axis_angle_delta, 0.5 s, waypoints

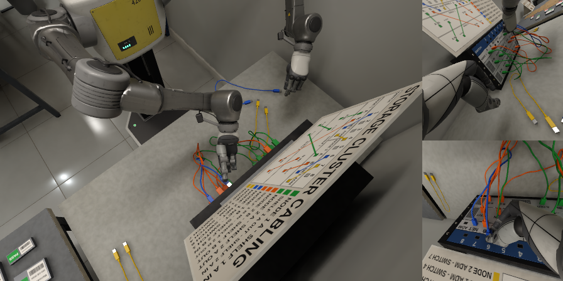R 739 -92 259, 78 -63 -1, 2 4 -100, 0, tips 17 40 136, 17 62 137, 7 49 68, -11 47 60. L 623 348 193, 14 -21 -97, -66 71 -25, 11, tips 15 -31 134, 16 -70 135, 7 -47 80, -11 -43 71. Base. Camera 830 -220 941, -29 24 -93, 65 76 -1

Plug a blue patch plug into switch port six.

right position: 0.2 0.0 0.0; rotation: 0.64 -0.26 0.73 0.1; thumb: 1.1 3.8 -1.8; index: 0.8 -3.9 -2.1; middle: 0.0 0.0 0.0; ring: 0.0 0.0 0.0
left position: 0.0 0.0 0.0; gripper: 1.2; thumb: 0.0 0.0 0.0; index: 0.0 0.0 0.1; middle: 0.0 0.0 -0.1; ring: 0.0 0.0 -0.1
base: 0.0 0.0 0.0
